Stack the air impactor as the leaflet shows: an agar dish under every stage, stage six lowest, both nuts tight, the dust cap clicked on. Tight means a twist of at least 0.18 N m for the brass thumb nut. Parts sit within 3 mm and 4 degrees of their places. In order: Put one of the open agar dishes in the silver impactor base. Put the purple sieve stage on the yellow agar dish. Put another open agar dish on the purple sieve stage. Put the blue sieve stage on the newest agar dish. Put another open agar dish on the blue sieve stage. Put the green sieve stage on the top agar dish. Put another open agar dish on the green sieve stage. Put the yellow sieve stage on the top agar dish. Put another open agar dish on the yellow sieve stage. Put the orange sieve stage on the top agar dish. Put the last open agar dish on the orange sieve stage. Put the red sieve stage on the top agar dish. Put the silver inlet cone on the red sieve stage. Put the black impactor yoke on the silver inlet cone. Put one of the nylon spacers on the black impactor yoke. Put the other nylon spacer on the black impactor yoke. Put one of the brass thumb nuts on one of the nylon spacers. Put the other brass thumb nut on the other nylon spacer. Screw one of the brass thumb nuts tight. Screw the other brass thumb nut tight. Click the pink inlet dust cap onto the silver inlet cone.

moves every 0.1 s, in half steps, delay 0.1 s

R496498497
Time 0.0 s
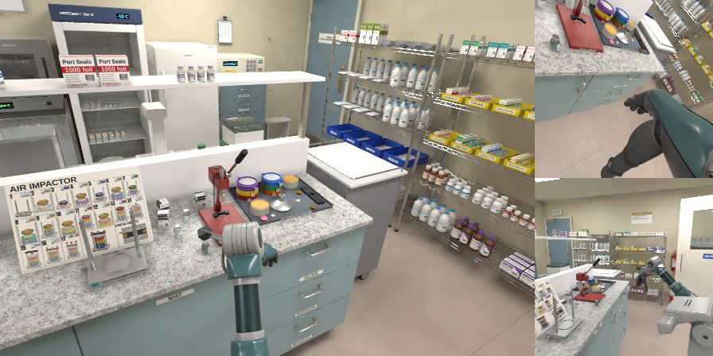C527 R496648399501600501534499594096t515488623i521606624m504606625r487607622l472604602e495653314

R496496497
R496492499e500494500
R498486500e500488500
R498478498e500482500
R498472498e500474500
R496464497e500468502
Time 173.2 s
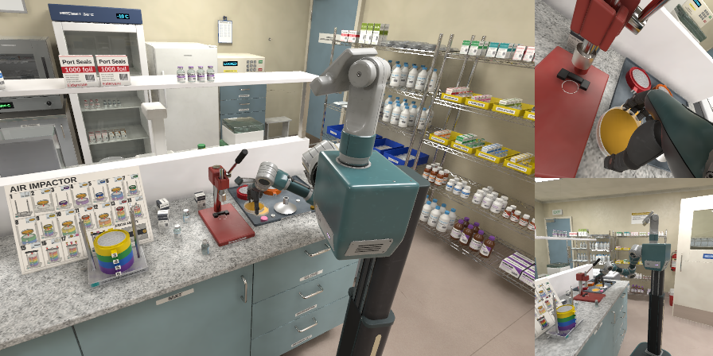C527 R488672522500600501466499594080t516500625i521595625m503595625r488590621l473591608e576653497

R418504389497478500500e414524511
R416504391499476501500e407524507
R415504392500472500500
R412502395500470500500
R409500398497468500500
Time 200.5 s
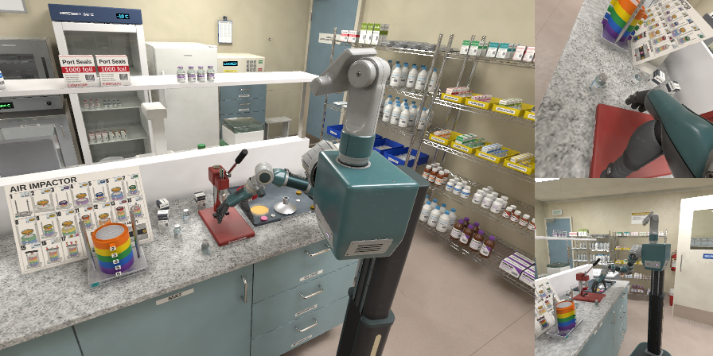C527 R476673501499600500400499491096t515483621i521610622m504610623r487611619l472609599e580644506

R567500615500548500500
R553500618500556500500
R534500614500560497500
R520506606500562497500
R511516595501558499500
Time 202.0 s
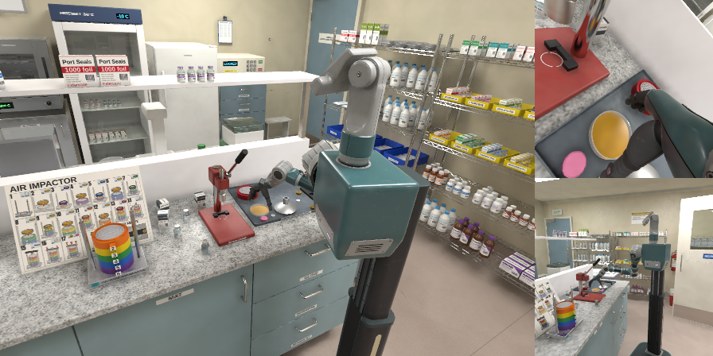C527 R496684551500600500426499568096t515483621i521610622m504610623r487611619l472609599e586649494

hold
R497498497
hold
R497500497
R497500497
hold
Rt500501500i500499500m500499500l500498501
R499506499t500508503i500494503m500494502r500494502l500493504
R499514499t500513503i500489503m500488502r500488502l500490506
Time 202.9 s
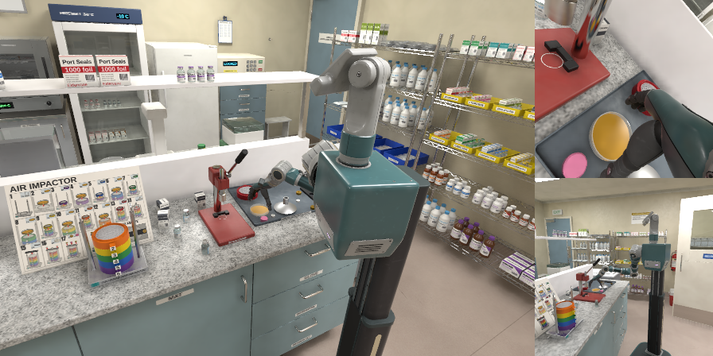C527 R495684551500600500426499568096t515485622i521608623m504609624r487610620l472606601e585650494

R497524497i500489503
R497534497t500508501i500492501m500490501r500491501
R499532499t500505500i500495500r500494500l500496502
R500522497t500505500i500496500m500495500r500494500
R500512497t500501500i500501500m500500499r500494500l500496502
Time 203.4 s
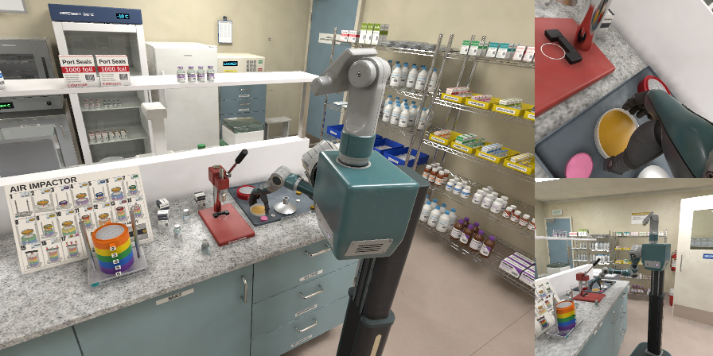C527 R495691551500600500426500568083t515498624i521596625m504596626r487596621l472597606e584651492

Rt500507501i500498501m500499500l501496501
Rt500513501i500494501m500497500
Rt500516501i500492501m500495500
hold
Rt500516501i500491501m500493501r500498500l500499501
R499492499
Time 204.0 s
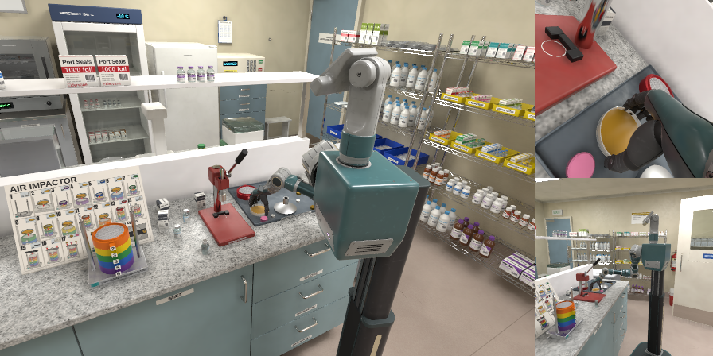C527 R495692551500600500426499568080t515500625i521595626m504596625r487592621l473592607e584652492

R499480499m500493500
R500474497
R500474497
R500480497
Rr500498500
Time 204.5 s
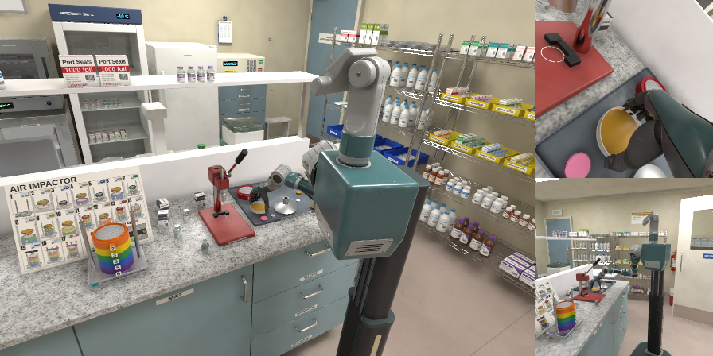C527 R495687551500600500427500568080t515501625i521595626m504595625r487591621l473591608e585650493

hold
hold
R497486494500498500500
R496472487500494500500
R494460463500480500500
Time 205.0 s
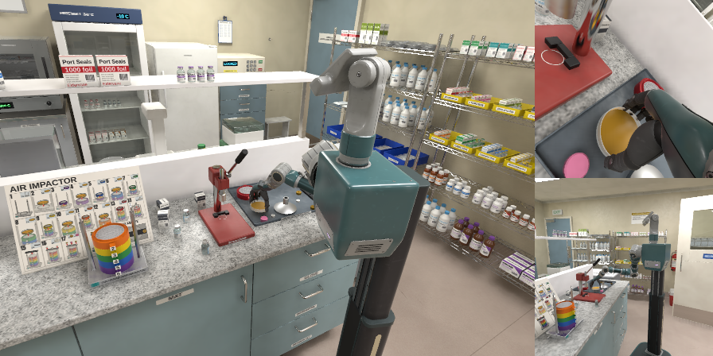C527 R495685550500600500426499567080t515501625i521595626m504595625r487590621l473591608e585650493

R492454436500464500500
R487460412500450500500
R483472394500440500500
R473482384499436499500
R461488379497438500500
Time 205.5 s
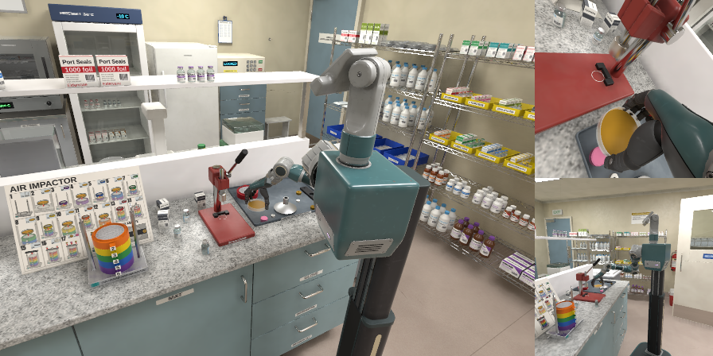C527 R492676533500600501407499538080t515501625i521595626m504595625r487590621l473591608e591643496

R443492381497446500500
R429494384499454501500
R414496391500466500500
R404498398500476500500
R400496405499486499500
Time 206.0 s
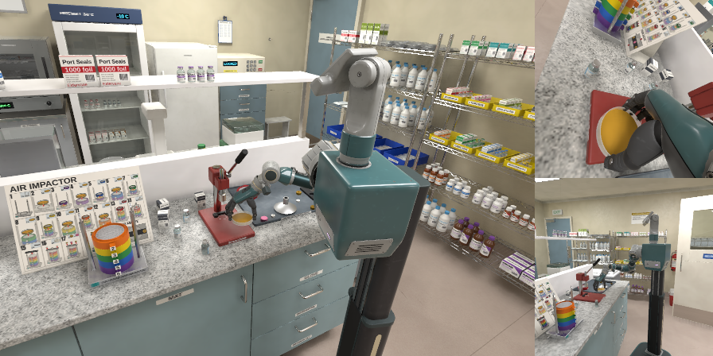C527 R477674503500600501400500493080t515500625i521595626m504595625r487590621l473591608e581643506

R398492410497492500500e370532525
R400484408499498501500e366532509
R401480407501504501500t499516500i498491500m501494500r501498500e361530494
R405474405501510501500
R407468404499514501500
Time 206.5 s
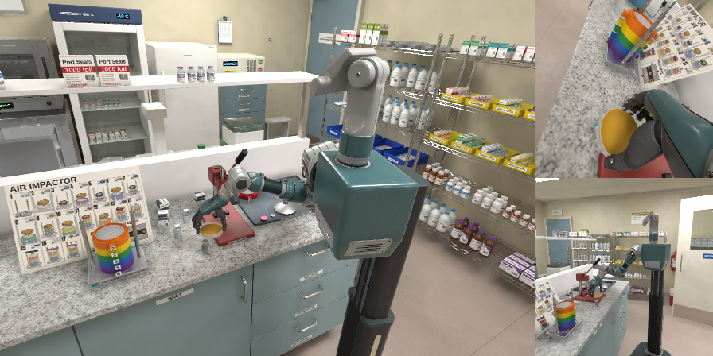C527 R450671479501600500401501487080t515500625i521595626m504595625r487590621l473591608e546650512

R409462404499520501500
R412458404499524501500
R415456404500530503500
R417452405501536501500
R418450404501540501500
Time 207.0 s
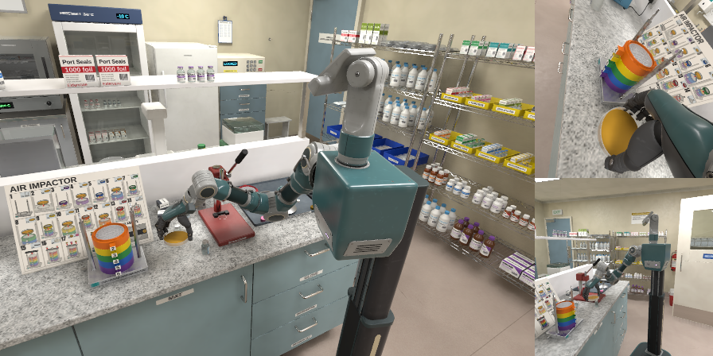C527 R423661452500600500401500511080t515500624i520594625m504595625r488590621l473591608e502655488

R418448404501544501500
R419446408501550501500
R418446418501554501500
R417454445501550501500
R416462480501540501500
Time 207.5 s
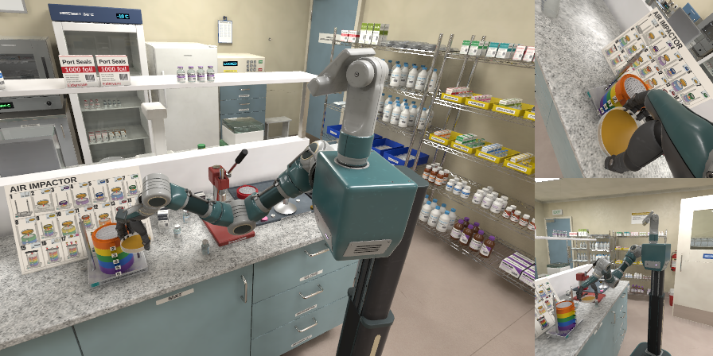C527 R401647429501600500415500553080t515500624i520594625m504595625r488590621l473591608e475642456

R420478531499528501500
R427492572499516501500
R440506590t501516501i500492501r500498500
R452514587
R464520568500500503500
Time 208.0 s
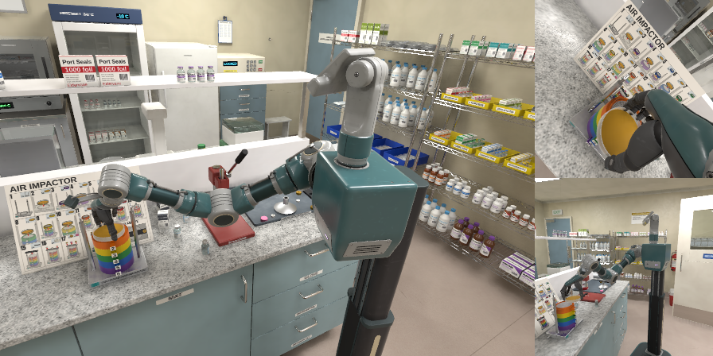C527 R381644441501600500427501568080t515500625i521595625m504595625r488590621l473591608e468631457

R475522551
R486522528
R496518516
R501510504
hold
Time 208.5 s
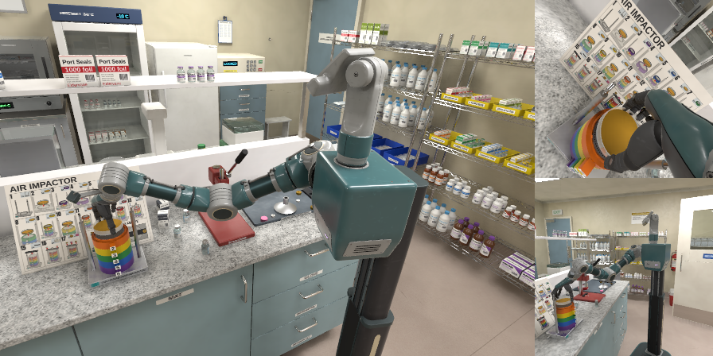C527 R376649451500600500427500568080t515500625i521595625m504595625r487590621l473591608e468631460

hold
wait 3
R506498500
hold
R506498500
hold
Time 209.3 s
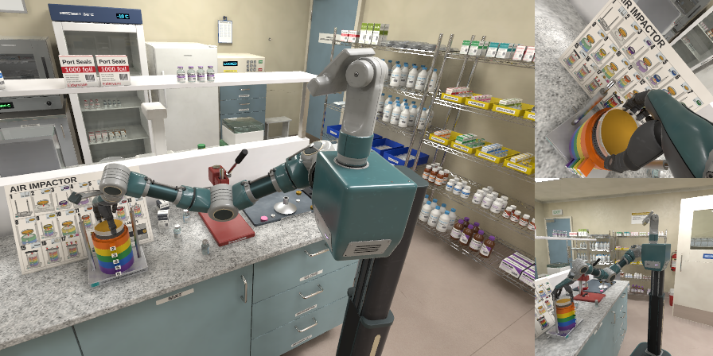C527 R376650451500600500427500568080t515500625i521595625m504595625r487590621l473591608e469631460

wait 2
R504500496
R504504496
R503506494
R503506497
R503506497
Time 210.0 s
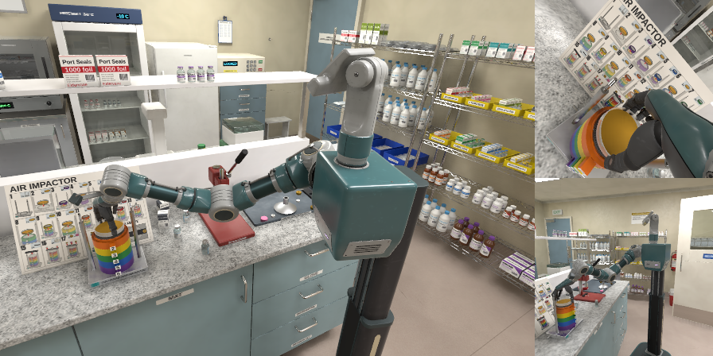C527 R376651451500600500427500568080t515500625i521595625m504595625r487590621l473591608e469632460

R504506499
R504506499
R501506499
R501506499
R504506499
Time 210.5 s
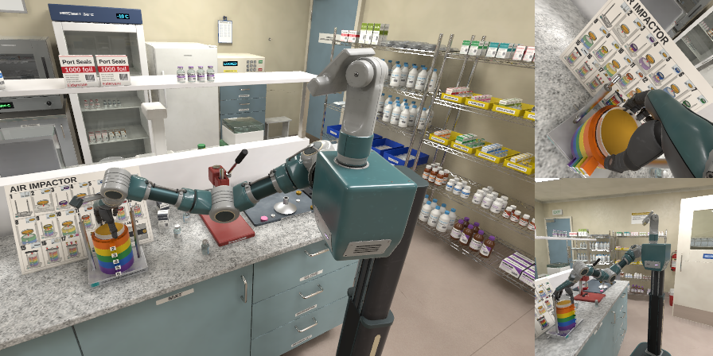C527 R376653451500600500427500568080t515500625i521595625m504595625r487590621l473591608e469633460

R504504499
R504498499
hold
hold
hold
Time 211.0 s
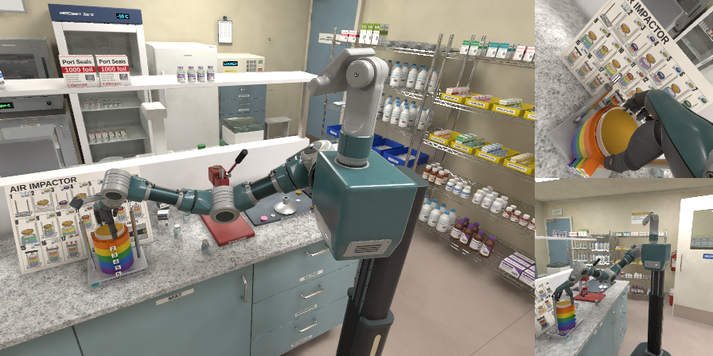C527 R376653451500600500427500568080t515500625i521595625m504595625r487590621l473591608e469633460

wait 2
Rt499513501i499492501
Rt500505500i500497500m500498500r500499500
Rt500499500i500501500m500501500r500501500
Rt500499500l500501500
Rt500499500i500502500m500502500r500502500l500502499
Rt500498500i500502500m500502500r500503500l500503499
Rt500496500i500505500m500505500r500506500l500506498
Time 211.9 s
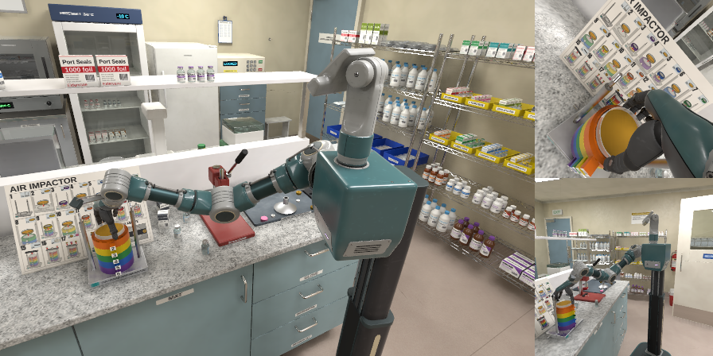C527 R376653451500600500427500568084t515498624i521597625m504597625r487592621l473591609e470633460

Rt500490499i500509499m500510500r500512500l499513494
Rt500486496i500513496m500514497r500516497l500513493
Rt500484493i500514493m500516493r500519494l500515491
Rt500483491i500514491m500515490r500517492l500515489
Rt501485490i500516488m500514489r500516490l498515487
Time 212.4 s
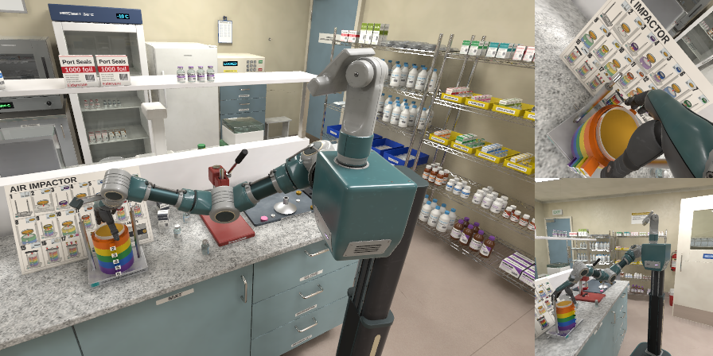C527 R376653451500600500427500568096t515484621i521609623m504612622r487609619l473605602e470633460

Rt499490493i500512490r500511492
Rt500495496r500507495
Rt499498498m500502499
Rl499504496
R503496497
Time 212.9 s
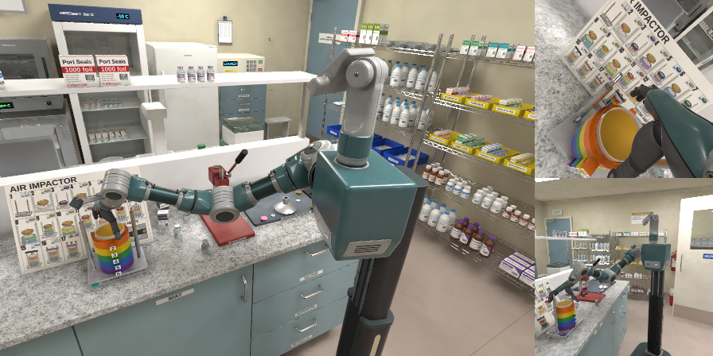C527 R376653451500600500427500568096t515468611i521626611m504626611r487627608l472617592e469633460

R504486496l499504496
R506474494
R517456474
R530444449
R548450419
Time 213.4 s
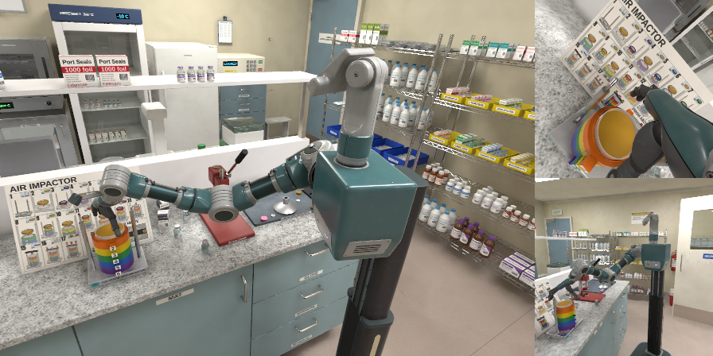C527 R377648449500600500427500568096t515468610i521626611m504627612r487627608l470622588e469632459

R562470399500498500500
R575490406501490499500
R585502432500480497500
R596516482499466499500
R602528530499452499500e563572584
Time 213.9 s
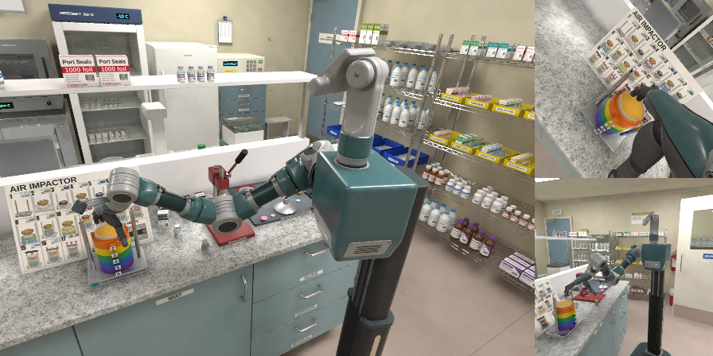C527 R394642427500600500422500562096t515468610i521626611m504627612r487627608l470622588e472638451

R603536566499448499500
R597538586500452497500
R593542593500470497500
R591548593
R586552592500506500500
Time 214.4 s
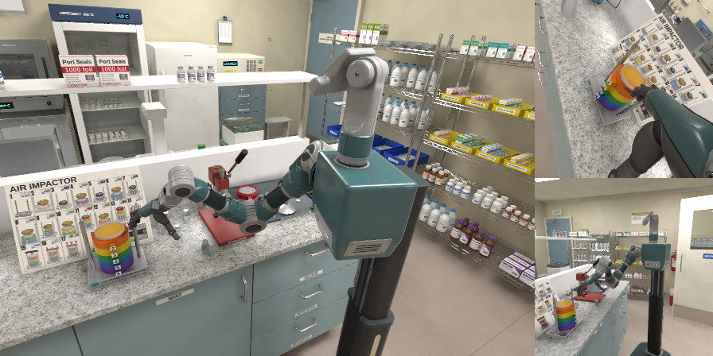C527 R419651443500600500404500528096t515468610i521626611m504627612r487627608l470622588e493654477

R585554594501520499500
R583554595501532499500
R583554595501540499500
R585548594501542499500
R588542596501540499500
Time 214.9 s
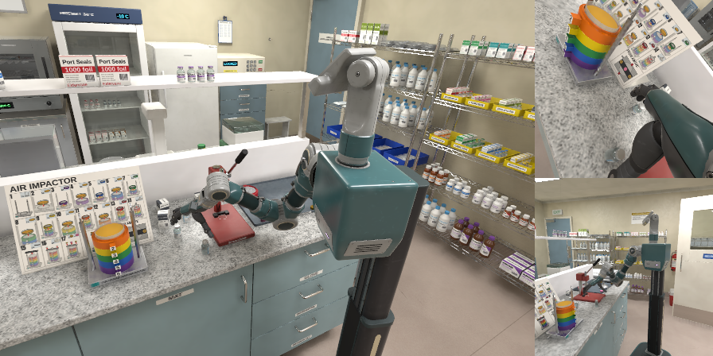C527 R442665468500600499411500547096t515468610i521626611m504627612r487627608l470622588e524662493

R592532598501534499500
R596524596501530499500e622484524
R598516595501526499500e623476517
R598510595500520500500e625470504
R593504599500516500500e620464497
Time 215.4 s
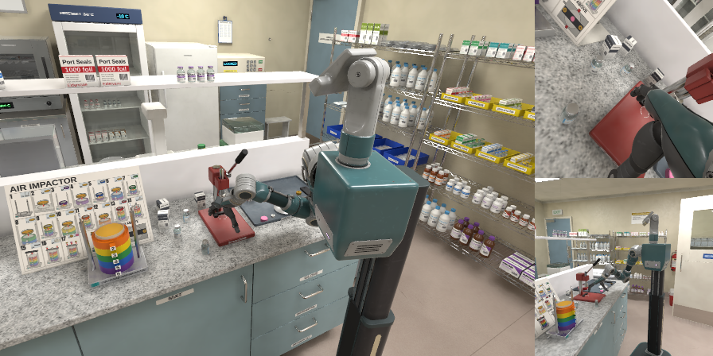C527 R466673494500600499429501571096t515468610i521626611m504627612r487627608l470622588e556659498

R586500603501512499500
R571498614
R554498622
R534498628500496500500
R517498631500490500500e515458537
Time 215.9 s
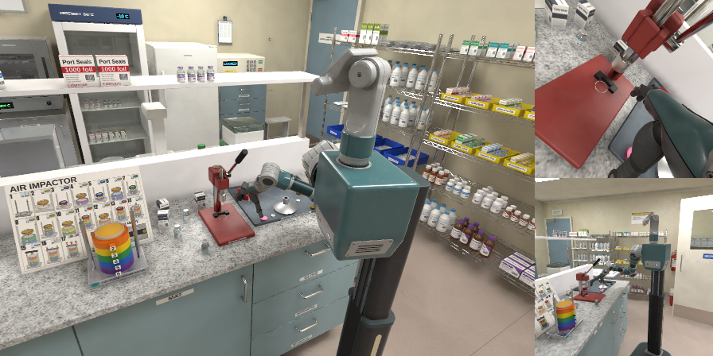C527 R486673523501600499435502576096t515468610i521626611m504627612r487627608l470622588e582649498

R499496633501486501500e494458552
R484496632501482501500
R475498629503480500500
R469502626503480500500
R471512614501482501500
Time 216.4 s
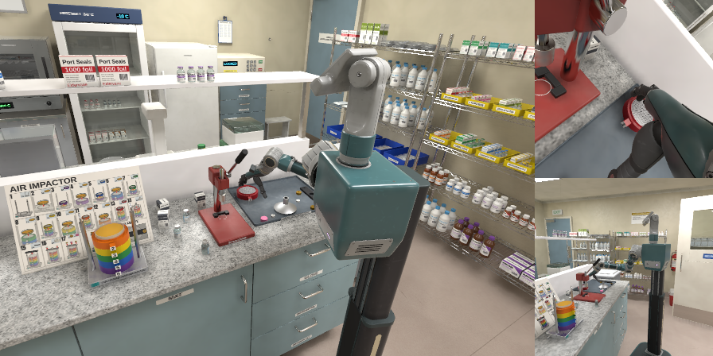C527 R486673559501600498425502566096t515468610i521626611m504627612r487627608l470622588e579639511

R476522597501484501500
R484532571503488500500
R488538547503492500500
R492534523
R496526507503498500500
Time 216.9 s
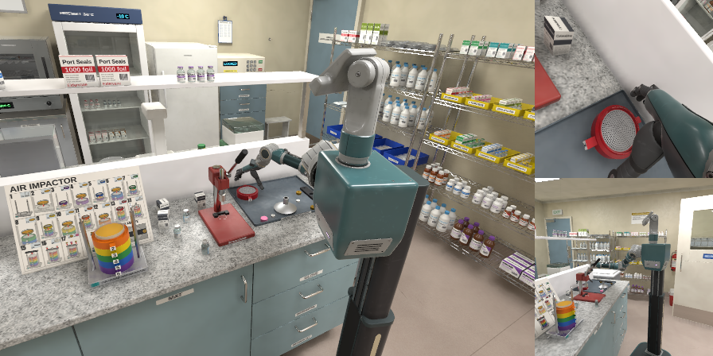C527 R480679583501600498417502556096t515468610i521626611m504627612r487627608l470622587e567634521

R499514499
hold
R500500497500500500500
hold
hold
R499506496
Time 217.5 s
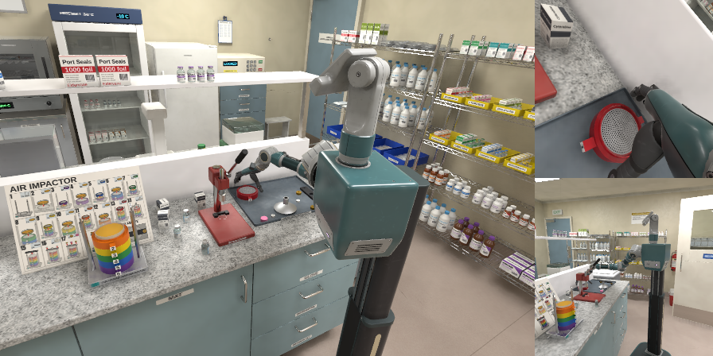C527 R480683584501600499416501555096t515468610i521626611m504627612r487627608l470622587e565635521

R499518496
R497530497
R497536497
R500532497
R500522497
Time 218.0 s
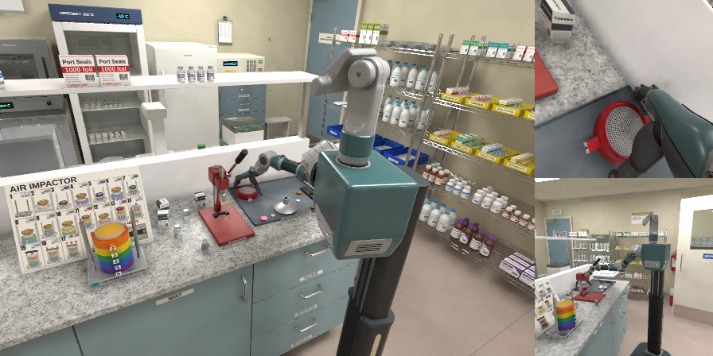C527 R479690584501600499416502555096t515468610i521626611m504627612r487627608l470622587e564637520

R500510497
hold
hold
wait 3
R499498496
hold
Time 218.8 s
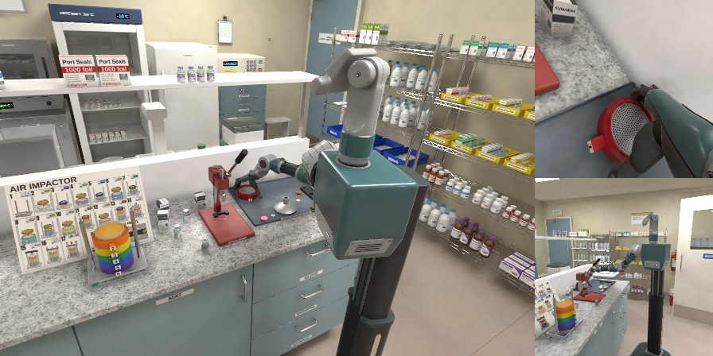C527 R479692584501600499416501555096t515468610i521626611m504627612r487627608l470622587e563638519

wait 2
Rt502503504i501498502m500499502r499499502
Rt503508506m500498502r499495503
Rt503510507i502495503m499495502r498495503
Rt502507505i503495503m498497502r497495503
Rt503511506i503495503m498495502r497495502
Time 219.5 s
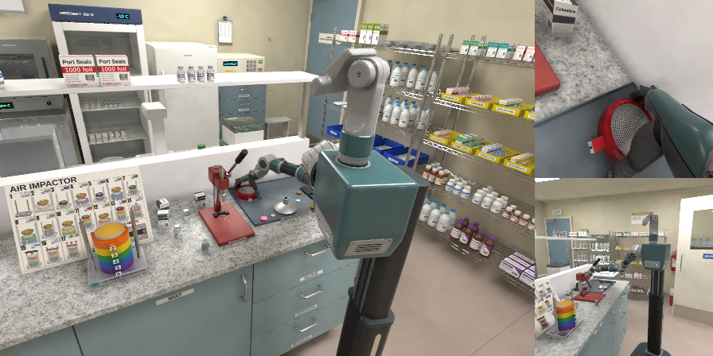C527 R479692584501600499416501555096t517474616i522624613m504624613r486623611l470622587e563638519

Rt499511505i503495502m500495501r497495502
Rt496512505i503495503m502495502r497495502
Rt495513504i503495502m502495501r497495502
Rt495513503i502495502m501495501r497495502
R500500497t494513502i502495502m500495501r498495502
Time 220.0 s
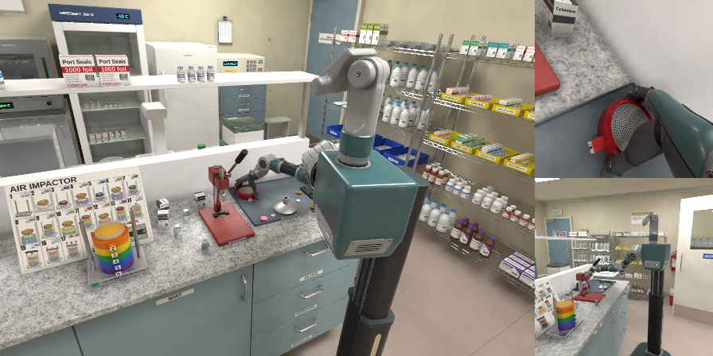C527 R479692584501600499416501555096t515490624i527615617m504618616r482616614l470622588e563638519

Rt497513502i502495502m500495501r499495502
Rt499513502i501495502r499495502
Rt500512502i501495502r498495502
R500498497t497513501
R500496497t495512501i500495501m500496501
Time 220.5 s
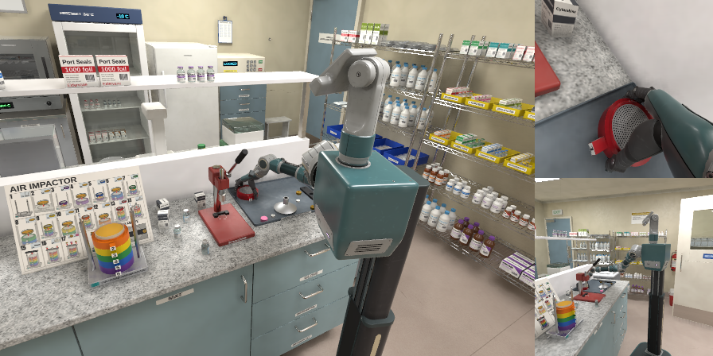C527 R479692584501600499416501555096t512498625i531610619m504616616r480612616l469621588e563638519

R500494497t494511501i499496501r499496501
R499492499
R499488499
R500486497
R501478496500498500500
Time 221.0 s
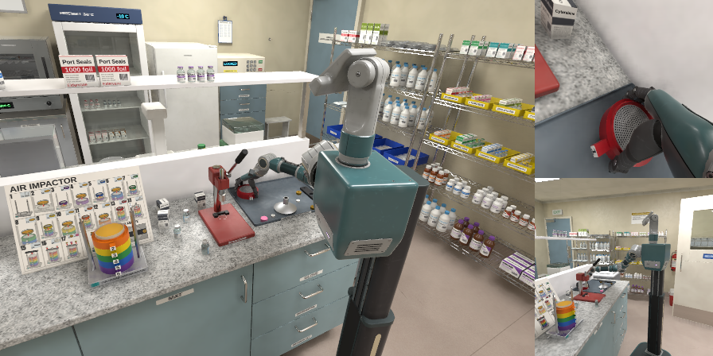C527 R479690584501600499416502555096t507498625i531608619m503617616r480613615l469621588e564637520

R503466489
R507448467500494500500
R516438440500488500500e542484494
R524442409500480500500e559488482
R529454384500474500500e566496469
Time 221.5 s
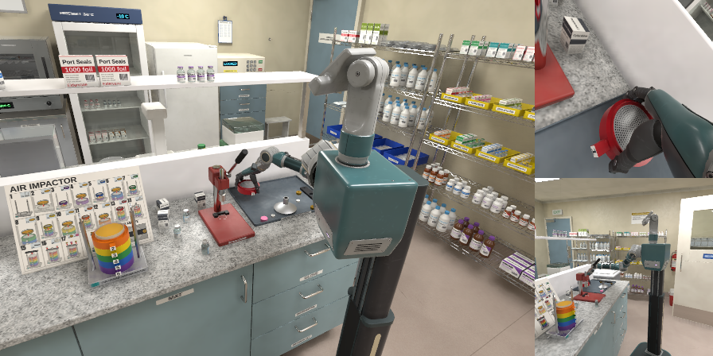C527 R481679576501600500413501549096t507499625i531608619m503617616r480613615l469622588e570635519

R533470371500472500500e567502459
R532482367499472499500e556518448
R526490364497470500500e542530443
R514492363497468500500e536522451
R501492361499466499500
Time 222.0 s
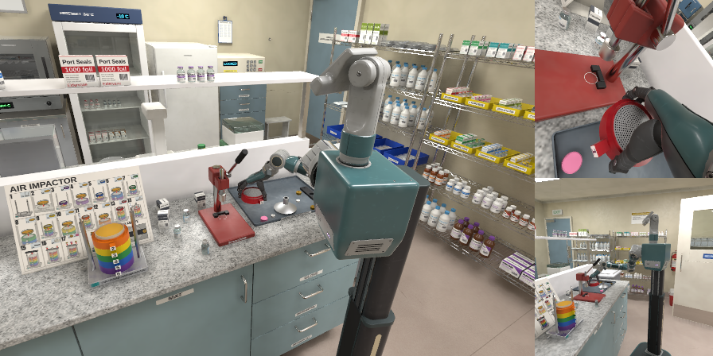C527 R489673538501600500403501522096t507499624i531608620m503617616r480613615l469622588e588639504

R485494363499466499500
R466496366497466500500
R446498372497466500500
R426498381500468500500
R414496391500470500500
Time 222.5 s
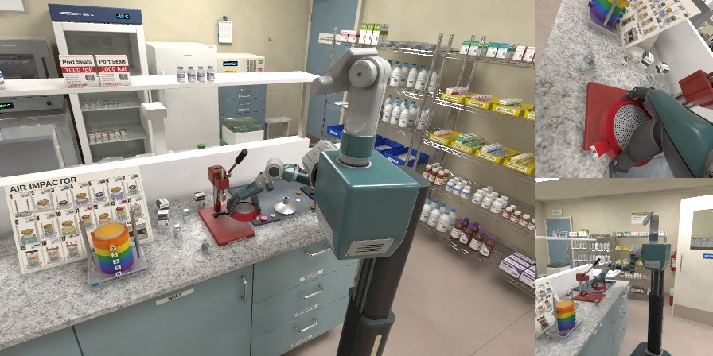C527 R482672507502600500400502495096t507499624i531608620m503617616r480613615l469622588e587640504

R408492394499476501500
R407486395499484501500
R408478397500492500500
R408472399e356522511
R408468402499504501500e351524489
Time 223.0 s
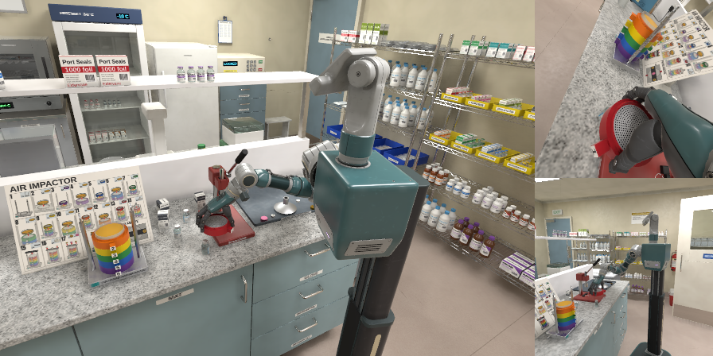C527 R458669480502600501402502479096t507499624i531608620m503617616r480613615l469622588e556645515

R408462402499510501500e351524470
R409458404499516501500e351514456
R411456402499518501500e353508438
R412454404500520503500
R414452402500522503500
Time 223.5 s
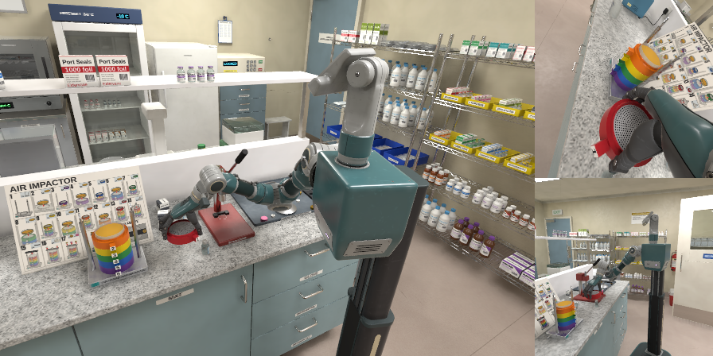C527 R433660455503600500400503492096t507499625i531608620m503617616r480613615l469622588e516650506

R415452401501524501500
R415452404501526501500
R414450408500530503500
R412452415500532503500
R410456438501528501500
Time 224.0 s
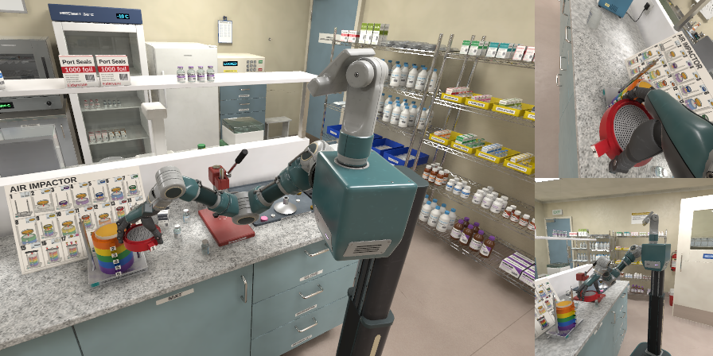C527 R409648430502600500402502517096t507499624i531608620m503617616r480613615l469622588e484646477

R408464472501524501500
R414478522500518503500
R423492565499512501500
R435502587
R449510587
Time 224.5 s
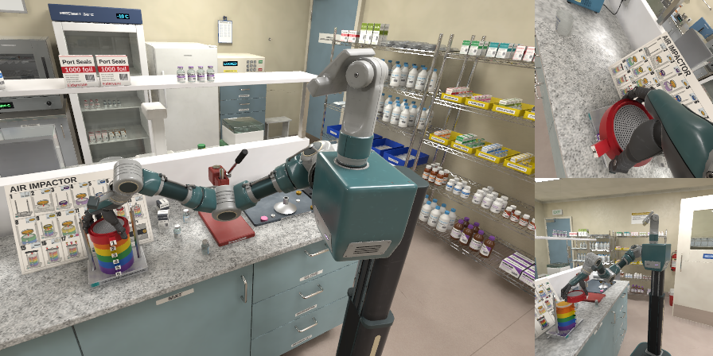C527 R386642433503600500406503534096t507499624i531608620m503617616r480613615l469622588e470633464

R464518571
R475522554
R488520530500500503500
R496516513
R500508503
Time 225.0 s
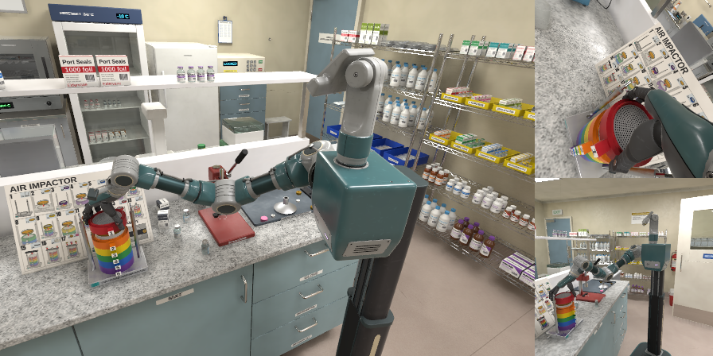C527 R378647447502600499406502534096t507499624i531608620m503617616r480613615l469622588e470631470

hold
R503498500
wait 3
R504496499
hold
R506496500
hold
